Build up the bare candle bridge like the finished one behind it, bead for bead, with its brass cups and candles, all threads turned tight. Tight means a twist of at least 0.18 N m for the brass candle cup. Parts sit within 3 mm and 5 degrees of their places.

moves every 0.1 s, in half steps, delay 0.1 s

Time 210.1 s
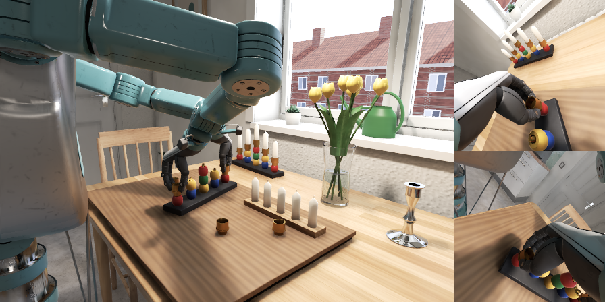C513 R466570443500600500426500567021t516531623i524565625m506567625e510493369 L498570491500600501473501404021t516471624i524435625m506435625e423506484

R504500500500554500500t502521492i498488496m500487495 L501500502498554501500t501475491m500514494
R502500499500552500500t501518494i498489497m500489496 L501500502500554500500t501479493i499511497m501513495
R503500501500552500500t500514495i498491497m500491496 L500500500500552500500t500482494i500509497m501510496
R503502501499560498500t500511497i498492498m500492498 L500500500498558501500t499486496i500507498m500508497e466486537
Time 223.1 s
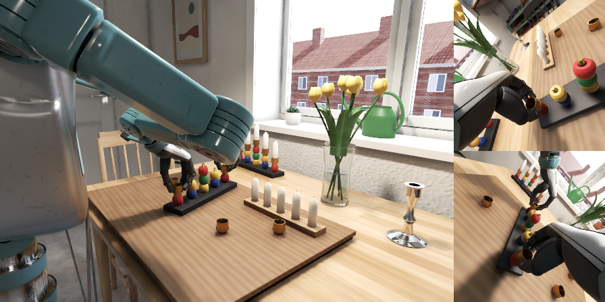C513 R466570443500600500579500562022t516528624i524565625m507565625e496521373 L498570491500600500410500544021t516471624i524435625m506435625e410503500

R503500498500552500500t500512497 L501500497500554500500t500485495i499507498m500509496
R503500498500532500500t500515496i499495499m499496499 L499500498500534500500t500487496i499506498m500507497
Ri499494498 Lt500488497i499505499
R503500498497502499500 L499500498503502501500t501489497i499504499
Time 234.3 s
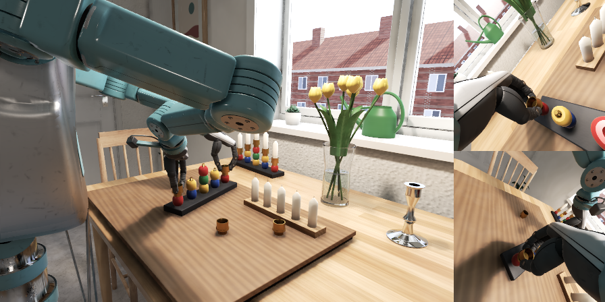C513 R465570442500600500512500599020t513531624i525564625m507568625e507506361 L498570491500600500406500467020t520470624i523435625m505436625e407501503

R507498500499570498500t507522492i497490497m499486495 L501500494498570501500t493479492m501511495
R509500499499566498500t508521493m499487495 L501500494500566500500t491478492i499514496m501512495
R511500498499564498500t510521493i498491497 L501500494500566500500t489477492
R511500498498564497500i498493497e467530542 L499500494498566501500t487477491
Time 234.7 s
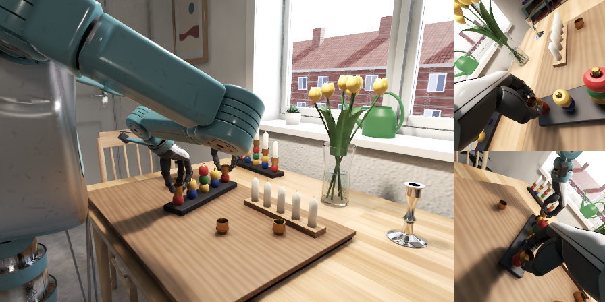C513 R465570443499600501562500578020t511530623i524561625m507568625e501515368 L498570492500600501402500522019t525470623i524434625m505438625e407499504

R508498498499562498500t510520493i498495498e466526544 L499500491498564501500t485477491m501510495
R506498499499560498500 L498500489498564501500t490479492m500508496
R504500500499558498500t511524492i498493498 L495500489499562503500t500483495i498518495m500504499
R502500499499544498500t513525491 L493500488498548504500t510488497i498513496m500504498
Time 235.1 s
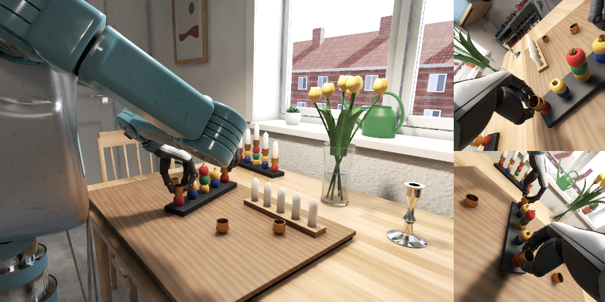C513 R466570442500600501589500545020t508529623i524561624m507566625e494522376 L500570492501600500421501562006t506460620i524434626m506444622e413503497

R502500499499522498500t515526491m499488495 Lt510493499i499511497m500502500
Lt509496500i499509498m500499501
Lt507499500i500507498m500496502
Lt506501501i500506499m500495502
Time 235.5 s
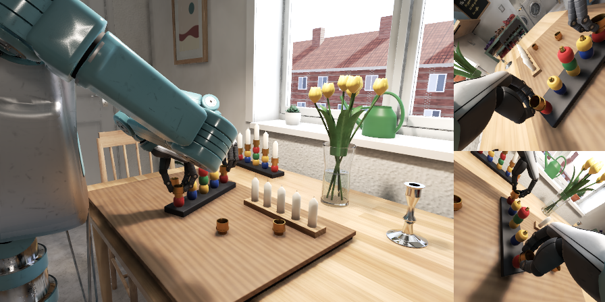C513 R466570442500600501595500531019t512529624i524559624m507566625e490525379 L499569492501600500431501572007t508462621i524435626m506446622e420503490

Lt506503501i500504499
Rt509518495i499497499m499491497 L493504493499502503500t504501501i500502500m500499501
Rt503505499i500499500m500497499 L494504494499500503500t501499500i499500500m500502500
R502498503500496500500t500499500i500501500m500501500 L494506494499496503500t500498499i500499500m500502499
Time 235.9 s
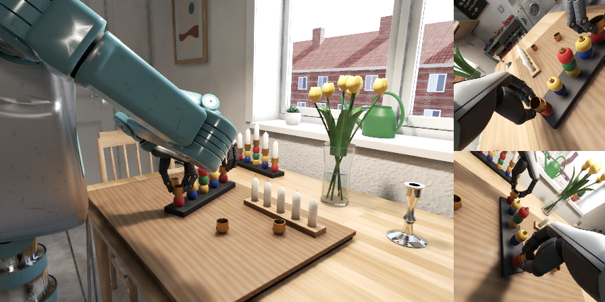C513 R466570442500600500595500531020t512529624i524559624m507567625e490525379 L499569491501600500432501573013t508466623i524436626m506441624e420503490

R501500502500490500500t500499500i500502500m500501500 L493506497499490503500t501499499i500498500m500500499
R501500502497484499500t500499500i500503500m500502500 L496504498499484503500t502500500i500497500m500498499
R499500503497470499500t501499500i500503500m500503500 L496504498499472503500t502502500i500496500m500497500
R498500501500456500500t502496500i500507501m500505500e533472477 L496504498499458503500t504507502i500494500m500491501
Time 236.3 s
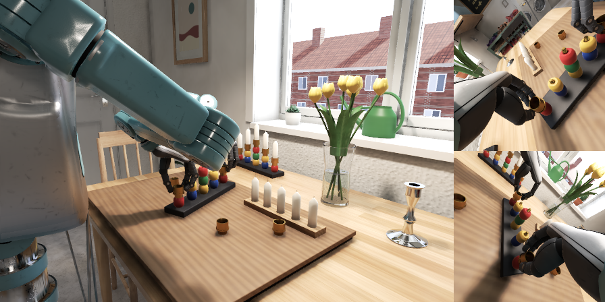C513 R466570442500600500593500537024t511526624i524561624m507568625e491524378 L499569491501600500427500568013t506466622i524434626m506442623e417503493

R500500500501444502500t503496500i500508501m500503500 L496504498499444503500t508512502i500494499m500489501e457484545
R499500498500436500500t504496500i500507501 L498502497498436501500t511514502i500497499m500490501
R499500498500434500500t502499500i500504501 L496500498498434501500t511512502i500499500m500494501
R499500498500440500500i500503500 L498500497499440498500t508508501m500497501e484480519
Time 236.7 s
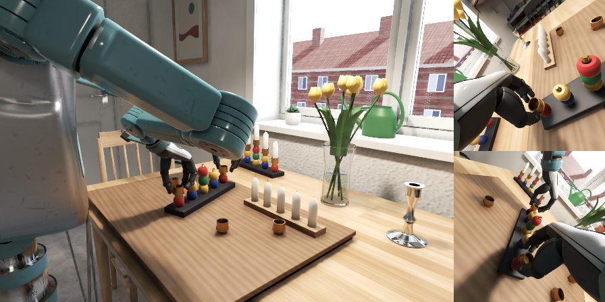C513 R466570442501600500568499573035t515521624i524570625m507572625e499518372 L498570491499600500405499532034t514479624i524428625m506431624e409501502

R500500500501462502500 L500500500499460498500t501500500i500501500
Rt500501500m500501500 Lt497496500
Lm500499500
Lt498497500
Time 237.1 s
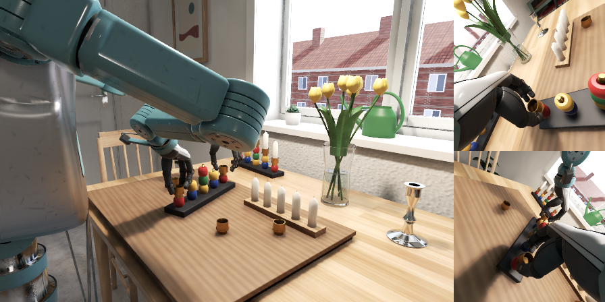C513 R466569442500600501550499587035t515521624i524572625m507570625e503513366 L498570491500600500400500509037t516480624i524428625m506429625e407498504

Rm500503501
R501500497498502501500t500506500i500495500m500496500 L497500499t499494500i500505500m500505500
R504502491t500510500i500490500 L493500497500502500500t499499500i500509500m500507500
R505502490500506500500t500501500m500495500 L492500495500506500500i500504500m500505500
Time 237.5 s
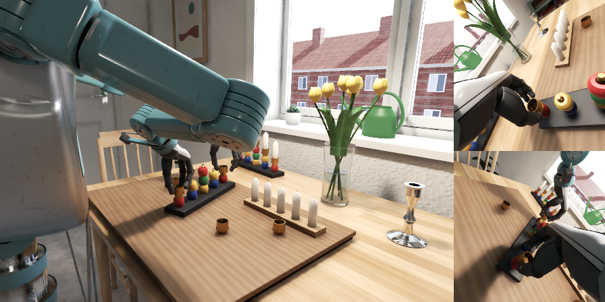C513 R466569442500600500551500586032t515523624i524570625m506569625e503513366 L498570491500600500400500509032t515477625i524431625m506430625e407498504

R503500493500508500500t500498500i500496500m500496500 L498498497500508500500t500502500i500504500m500505500
R502500499500514500500i500498500m500496500 L499500498500514500500t501495499i500501500m500501500
R500500500499520498500t500509498i499497499m500498499 L500500500500522500500t502482496i499507498m500506497
R500500500499534498500t502523494i498491497m499492497e483516527 L500502500500534500500t503469490i498513496m500512495
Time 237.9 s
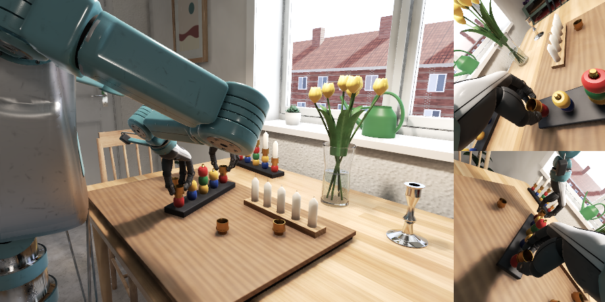C513 R467570441500600501557500582026t515523624i524563625m507565625e502515365 L497570490500600500402500517025t515476624i524435625m506435625e406498505

R499500498500552500500t503535486i497485494m499486493 L500500500500550500500t504463484i497519493m499517492
R500500500500564500500t505538484i497482493m499483492 L502500499500562500500
R502500499500568500500i497482493m499481491e457536545 L502500499501570502500t501465484i497520492m499516492
R503500498500568500500t511536485 L501500497500570500500t498465485m500515493
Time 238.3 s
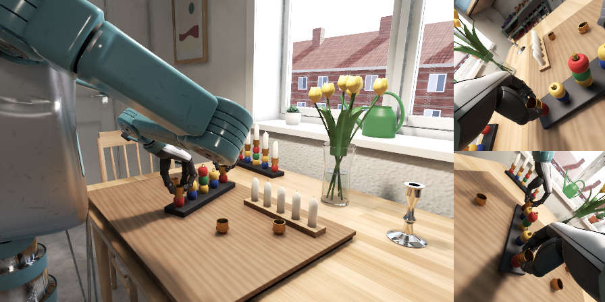C513 R466570441500600501584500555020t509529623i524561624m507566625e497520372 L497570491500600499414500551019t521471623i523436625m505439624e409502501

R504500495497546499500t514534486i497486495 L500500496500548500500t494467486m501513494
R503500493497520499500t517530488i497489496m499485493 L497498495500522500500t490470488i499520493m501510495
Rt517526491i497492497m499487495 Lt487472489i499517495m501508496
Rt514522493i498495498m499489496 Lt485475490i499516495m501507496
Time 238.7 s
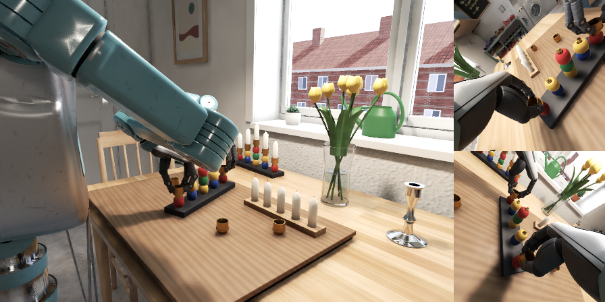C513 R466570441500600500595500531018t510529623i524558624m507566625e490525378 L498570491500600499431501572017t527470623i523434625m505441624e418503492

Rt512519494i498495498m499489496 Lt483477491i498517494
Rt511518494i498495498m499487495 Lt482480492m502506497
R505500497t506510498i499497499m499493498 L498500497503502501500t491489497i499509498m501503499
R505500497500500500500t499501500i500499500m500499500 L498500497503500501500t504498500i500501500m500501500
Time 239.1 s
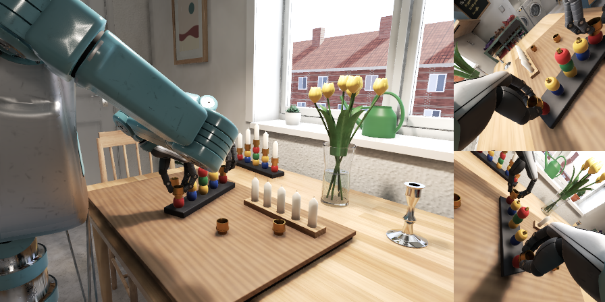C513 R466570441500600500595500531017t517530624i523558624m507566625e490525378 L498570490500600499431501572019t518471624i524434626m505440624e418504492

R502500496500496500500t493498500i501502500m500502500 L498498497503498501500t508499499i500499500m499499500
R502500496500490500500t494498500i501503500m500503500 L499500498501492502500t507500499i500499500m499498500
R502500496499480498500t496498499i500504500m500503500 L499500498500482500500t505500499i500498500m499497500
R502500499500466500500t497498499i500504500m500503500 L498500501502468499500t503501500i500497500m500497500
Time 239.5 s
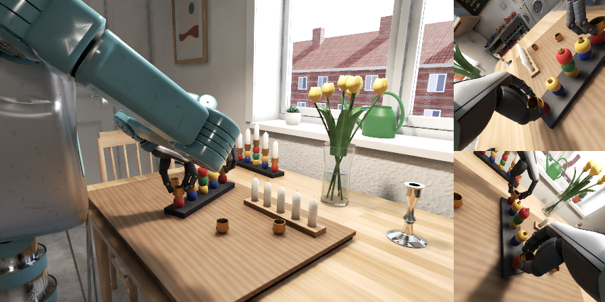C513 R467570441500600500594500534022t514527624i524560624m507568625e491525377 L497570490500600499429500570022t524473624i524432626m505440624e416504494

R502500499500452500500t499492500i500510501m500507500e536470471 L498500501502454499500t497506500i500493499m500490500
R501500502500440500500t501486500i500515501m500512500 L501500502500442500500t492513501i500489500m501485501
R500500500500436500500t502485500i500515501m500511500 L500500500500436500500t491512501i500490500m501485501e473468533
R499498498500436500500t502492500m500506500 L499498498500438500500t493508501i500494500m502490501
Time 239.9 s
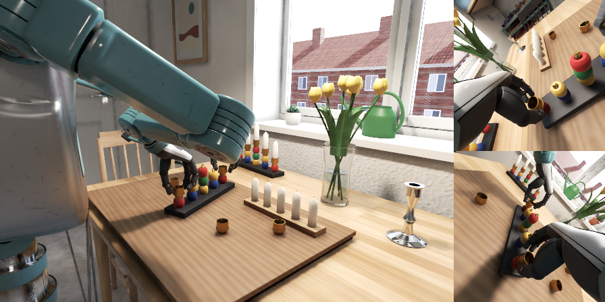C513 R467570441501600500575499566044t513517624i524573625m507578625e497519372 L497570490499600500408499539041t521481624i524423626m505427625e409503501

R503482498501456502500t501499500i500505500m500501500 L496478498499454498500t496503500e485474521
R510464496499476503500 L493458500497472499500e479482520
R540462485500484500500 L464452506497474499500t498500500e460474534
R570476469500482500500 L433458506500468500500e436474544
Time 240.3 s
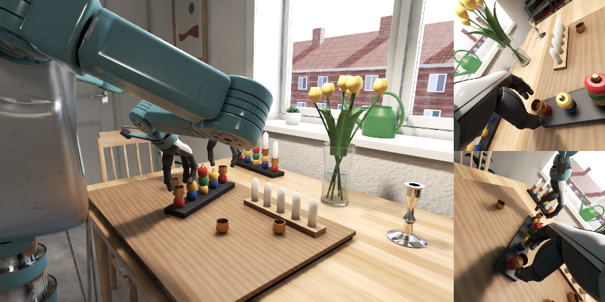C513 R468566440500600500555500584053t514513624i524580625m507581625e504512365 L496566490500600500401500513051t516486625i524420625m506420625e405497506

R589494457500478500500t501500500 L409484504500462500500
R597508455500476500500e519450397 L401508507498460501500
R599516455500476500500e509452408 L398526506498458501500
R599520455500476500500e503456421 L400530505500460500500
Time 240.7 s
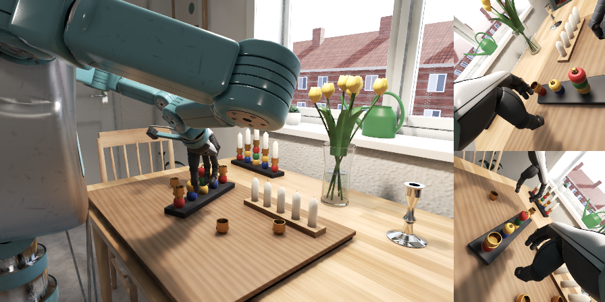C513 R488564431501600500539500592052t515513624i524580625m507581625e509502346 L477562492500600500401500483052t515487625i524420625m506420625e389495515

R599522455498476501500 L406536504500462500500
R599520455498476501500 L416538505498464501500
R598520456501476502500 L439536504498474501500
R597520455501474502500 L464532503501484502500
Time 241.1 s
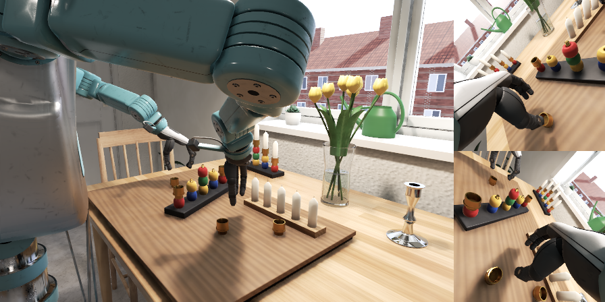C513 R506568423500600499524501597052t515513624i524580625m507581625e510493332 L459569493501600500408501460052t515487625i524420625m506420625e374501517

R591518458500476500500 L484522501501492502500
R584514465501480497500
R563512473502486499500
R542508481500490500500
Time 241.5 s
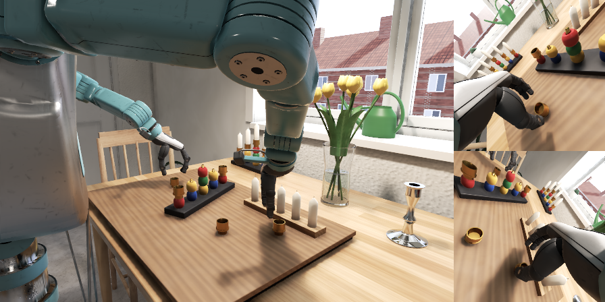C513 R527572413500600500507500600053t515513624i524580625m507581625e510488330 L454573493500600500412500453052t515487625i524420625m506420625e371504516

R520504490
hold
hold
hold
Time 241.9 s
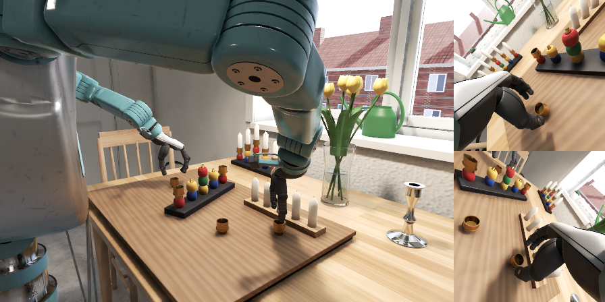C513 R531573411500600500504500600053t515513624i524580625m507581625e509490329 L455573493500600500412500453052t515487625i524420625m506420625e371503516

hold
L500512500t500495500i500505500m500505500
L500526500t500489500i500511500m500511500
L500536500t500488500i500512500m500512500
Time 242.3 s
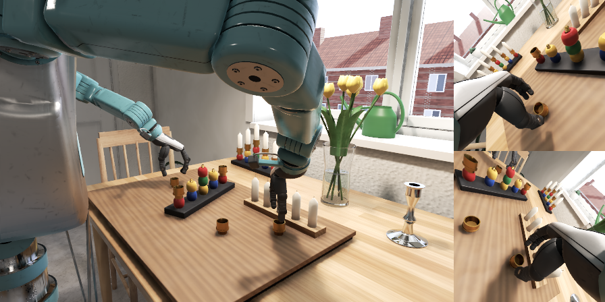C513 R531573412500600500504500600053t515513624i524580625m507581625e509490329 L455575493500600500412500453047t515484625i524422626m506423625e371504516

L501536502t500489500i500511500m500510500
L500528500t501490498i500505499m500505499
L500518500t500500499i500502500m500502500
Lt500495498i500504499m500503499
